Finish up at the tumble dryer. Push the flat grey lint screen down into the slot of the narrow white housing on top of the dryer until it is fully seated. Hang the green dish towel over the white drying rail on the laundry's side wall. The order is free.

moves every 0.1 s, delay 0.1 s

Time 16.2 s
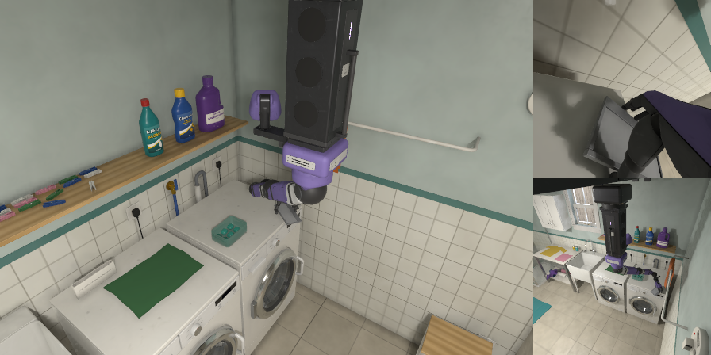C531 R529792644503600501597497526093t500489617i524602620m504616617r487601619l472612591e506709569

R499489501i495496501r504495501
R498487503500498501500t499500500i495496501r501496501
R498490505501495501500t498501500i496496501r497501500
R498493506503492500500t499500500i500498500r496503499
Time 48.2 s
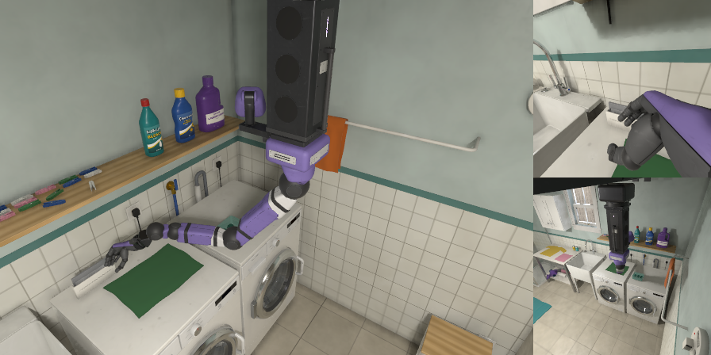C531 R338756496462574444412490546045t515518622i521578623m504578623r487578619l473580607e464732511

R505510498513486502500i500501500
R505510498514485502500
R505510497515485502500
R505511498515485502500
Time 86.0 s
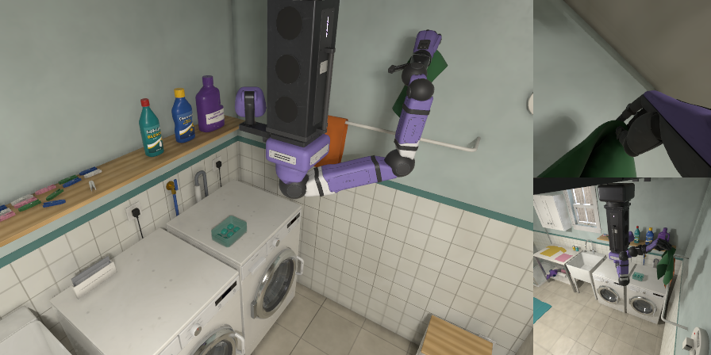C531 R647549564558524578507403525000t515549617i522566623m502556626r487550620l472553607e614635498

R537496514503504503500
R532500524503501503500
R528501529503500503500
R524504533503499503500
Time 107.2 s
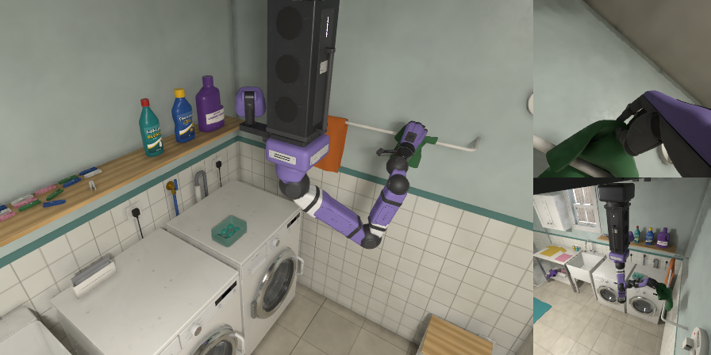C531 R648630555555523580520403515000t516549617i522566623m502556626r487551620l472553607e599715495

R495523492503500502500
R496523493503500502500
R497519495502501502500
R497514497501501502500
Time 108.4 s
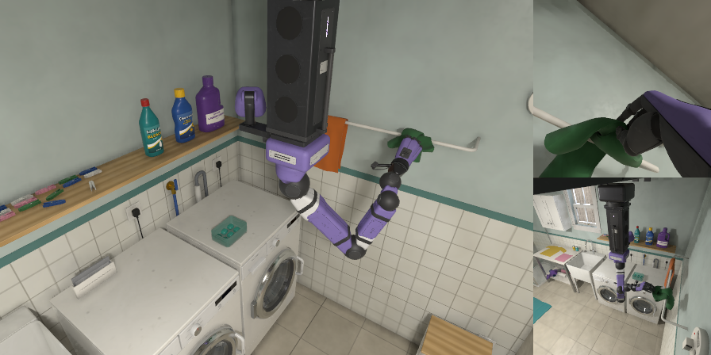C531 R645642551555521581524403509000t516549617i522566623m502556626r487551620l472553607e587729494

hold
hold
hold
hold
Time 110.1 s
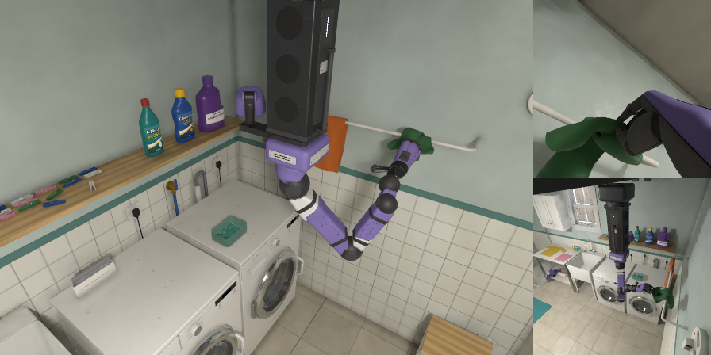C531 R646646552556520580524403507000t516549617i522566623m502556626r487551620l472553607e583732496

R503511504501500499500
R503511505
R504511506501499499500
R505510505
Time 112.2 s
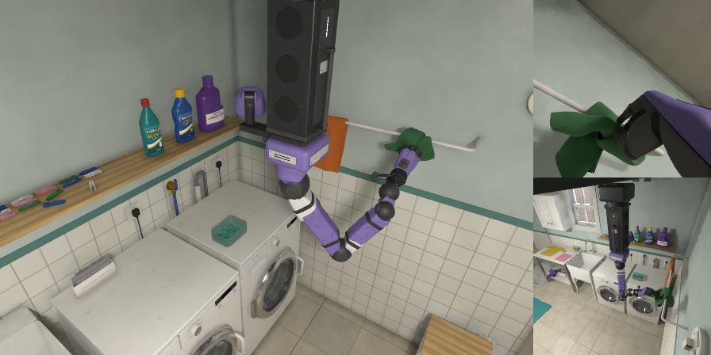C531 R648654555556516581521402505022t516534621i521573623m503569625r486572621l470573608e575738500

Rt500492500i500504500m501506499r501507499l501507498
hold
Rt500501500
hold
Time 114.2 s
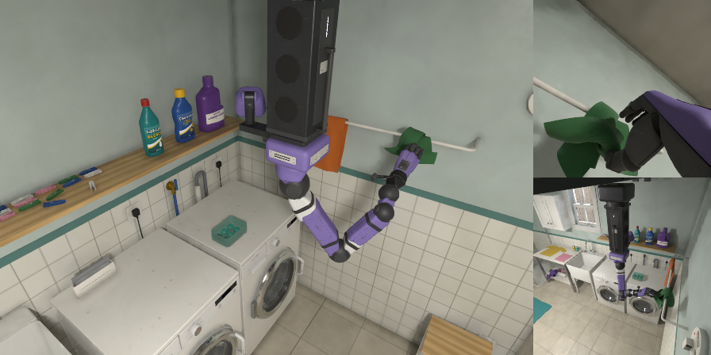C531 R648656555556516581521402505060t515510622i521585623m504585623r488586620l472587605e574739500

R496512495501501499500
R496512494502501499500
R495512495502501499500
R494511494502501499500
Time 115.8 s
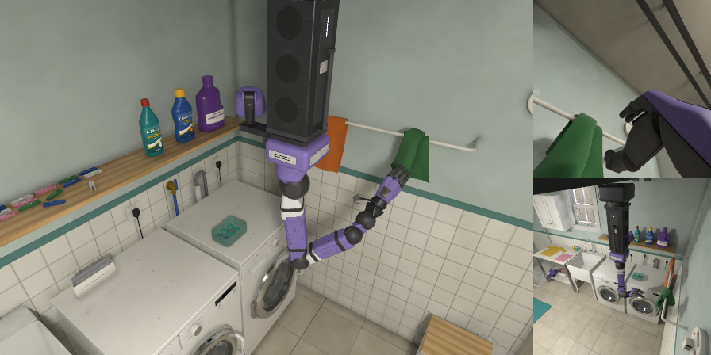C531 R632669535569488571510404475060t515510622i521585623m504585623r488586620l472587605e534753504

hold
hold
hold
hold
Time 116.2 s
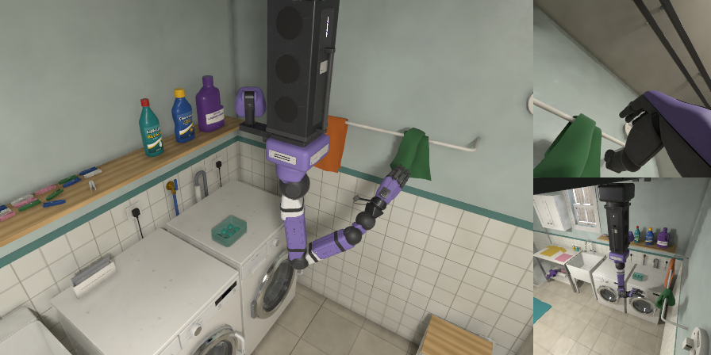C531 R632669535569488571509404474060t515510622i521585623m504585623r488586620l472587605e534753504

hold
hold
hold
hold
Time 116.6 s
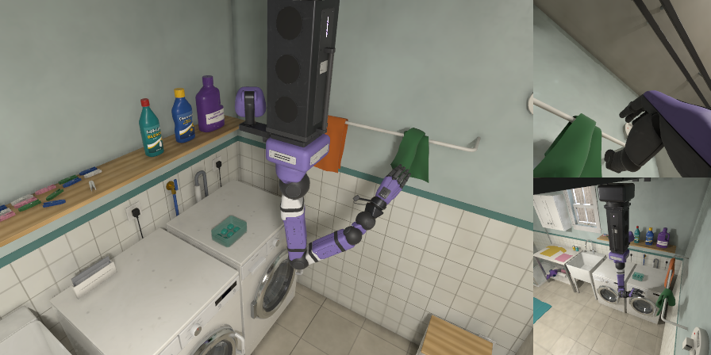C531 R632669535569488571509404475060t515510622i521585623m504585623r488586620l472587605e534753504

hold
hold
hold
hold
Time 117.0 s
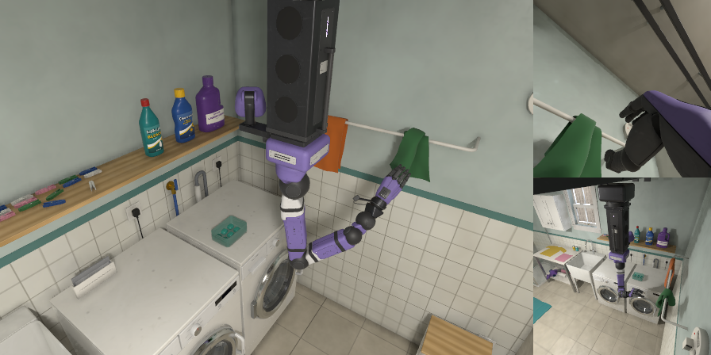C531 R632669535569488571509404475060t515510622i521585623m504585623r488586620l472587605e534753504

hold
hold
hold
hold
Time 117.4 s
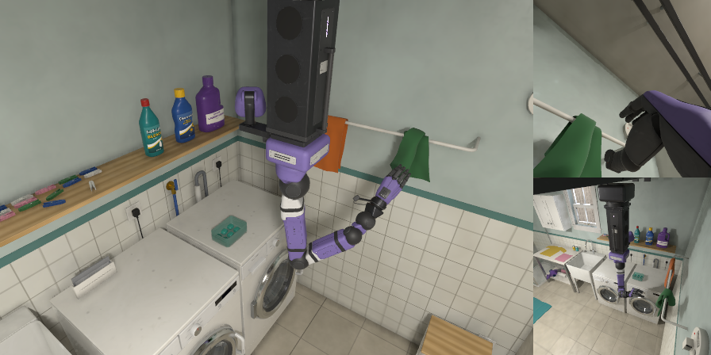C531 R632669535569488571509404475060t515510622i521585623m504585623r488586620l472587605e534753504

hold
hold
hold
hold
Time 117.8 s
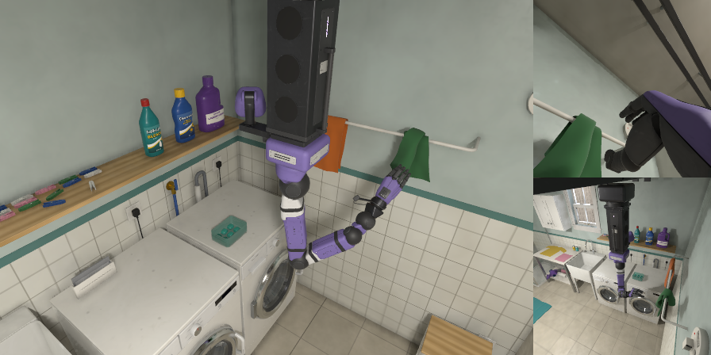C531 R632669535569488571509404475060t515510622i521585623m504585623r488586620l472587605e534753504

done
